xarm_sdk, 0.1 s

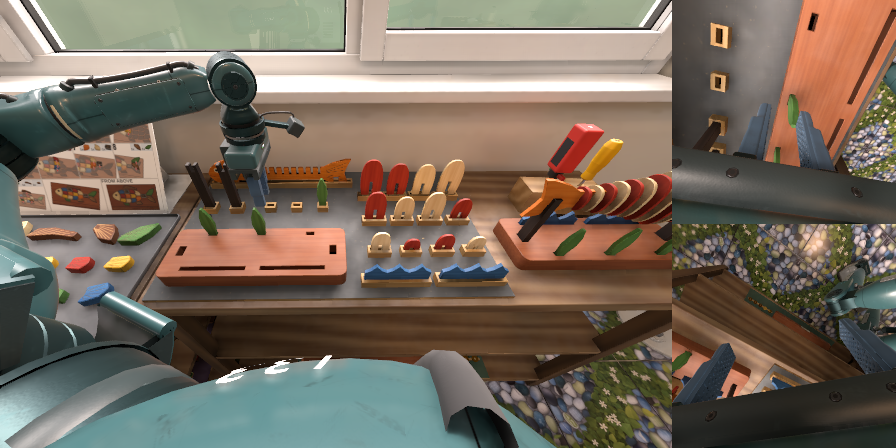R 312 -380 986, 1 0 -100, -94 35 -1, 110. L 413 322 864, -1 0 -100, -92 -39 0, 28. Base. Head 22 45. Camera 104 31 1174, 66 27 -71, 38 -93 0
right.set_servo_cartesian([312.1, -380.0, 985.6, -179.6, 0.0, -110.3])
right.set_gripper_position(850)
left.set_servo_cartesian([413.1, 322.1, 863.7, 179.7, 0.3, -66.9])
left.set_gripper_position(216)
base.move(0.0, 0.0, 0.0)
head.move(22.3, 44.9)

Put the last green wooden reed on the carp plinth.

right.set_servo_cartesian([312.1, -380.4, 985.0, -179.6, 0.1, -110.4])
left.set_servo_cartesian([457.3, 301.3, 865.7, 179.7, 0.4, -66.9])
base.move(-0.2, 0.0, 0.0)
